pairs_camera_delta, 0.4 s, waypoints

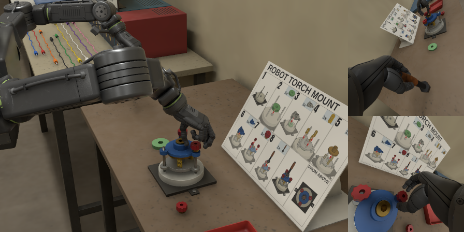R 59 71 1144, 2 89 47, 99 4 -11, 37, tips 12 15 104, 20 64 105, 5 64 106, -8 34 56, -18 33 50. L -149 -175 1493, 2 89 46, -90 -18 39, 15, tips 13 -24 104, 18 -53 106, 4 -50 105, -10 -45 102, -23 -46 92. Base. Camera 715, -2 -89 -46

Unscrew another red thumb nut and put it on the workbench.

R: position x=+0 y=+5 z=+3 rotation rx=+0.0 ry=+21.0 rz=+10.4 grip=+1 thumb thumb_x=+0 thumb_y=+0 thumb_z=+0 index index_x=+0 index_y=+0 index_z=+0 middle middle_x=+0 middle_y=+0 middle_z=-1 ring ring_x=+0 ring_y=+0 ring_z=+0 little little_x=+0 little_y=+0 little_z=+0 | L: position x=+0 y=-1 z=+0 grip=-15 thumb thumb_x=+2 thumb_y=-15 thumb_z=-5 index index_x=-1 index_y=+14 index_z=-5 middle middle_x=+0 middle_y=+2 middle_z=-1 ring ring_x=+0 ring_y=+0 ring_z=+0 little little_x=+0 little_y=+0 little_z=+0 | base forward=+0 left=+0 turn_left=+0.0
